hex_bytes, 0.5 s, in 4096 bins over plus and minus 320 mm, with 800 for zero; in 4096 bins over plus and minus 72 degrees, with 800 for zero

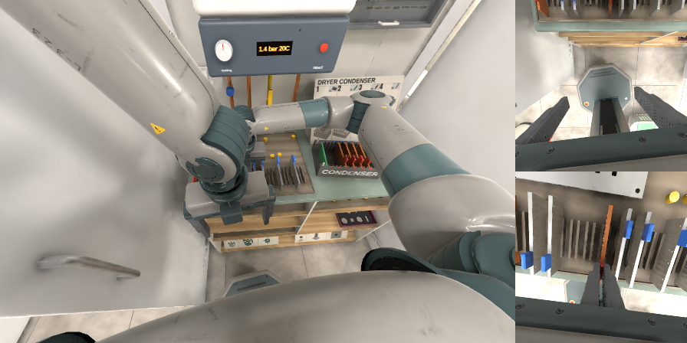R -41 552 388, 0 100 0, 100 0 9, 6. L -49 400 145, 0 100 0, 97 0 22, 128. Camera 633, 0 80 60, 100 0 0

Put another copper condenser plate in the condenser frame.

80F8405B0800800800FFF800800800800800800000
